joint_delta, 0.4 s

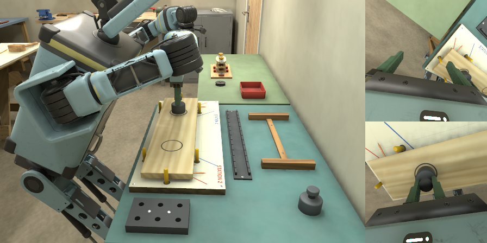R joints 139 -9 -96 97 -72 79 -77, 335 131 942, 0 0 -100, 1 -100 0, 29. L joints 139 82 -83 126 108 -109 68, 356 385 1022, -1 0 -100, 35 -94 0, 110. Torso joints 364. Base. Camera 447 -973 1406, -8 89 -45, 100 7 -2

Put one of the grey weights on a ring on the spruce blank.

R495499495500495496500533 B500500500
